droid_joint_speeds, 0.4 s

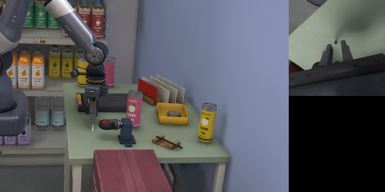R joints 18 30 106 0 44 0, 412 -113 62, 0 0 -100, 30 95 0, 24. Torso joints 515. Base. Camera 264 -1683 712, 19 92 -34, 98 -17 8

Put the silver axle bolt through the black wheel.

[0.01, 0.08, 0.02, 0.00, -0.10, -0.01, 0.78, 0.000, 0.000, 0.000, 0.000]
